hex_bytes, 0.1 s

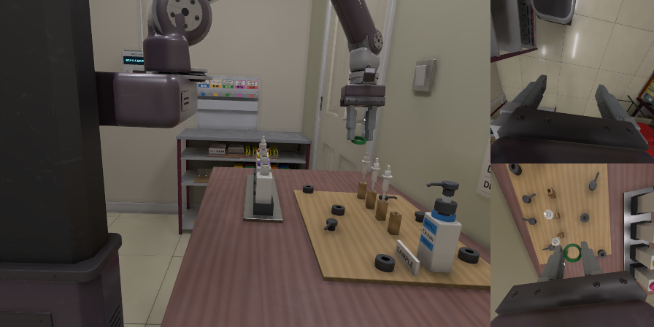R 292 113 753, 0 99 -17, -100 1 4, 34. L -567 37 991, 0 100 0, -100 0 -1, 94. Base. Camera 310, 1 25 97, 100 -4 0

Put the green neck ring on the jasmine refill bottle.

8A99337FE78982297BB26800800800800800800000800800800
